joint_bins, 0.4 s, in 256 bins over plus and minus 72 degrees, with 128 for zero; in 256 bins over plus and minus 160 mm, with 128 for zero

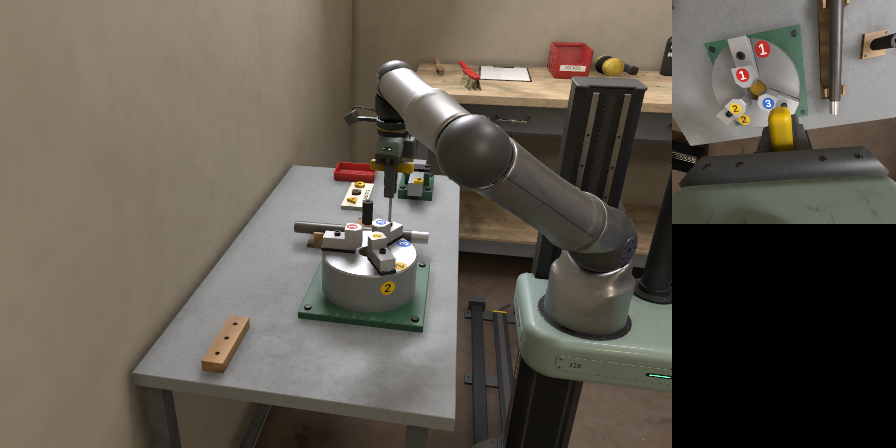R joints 43 58 -106 113 55 90 113, -86 -389 219, 0 0 -100, -100 7 0, 17. Torso joints 418. Base. Camera 1021 -273 677, -88 -18 -44, -20 98 0

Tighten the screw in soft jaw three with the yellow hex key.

124 115 131 125 118 122 84 0 128 128 128 128
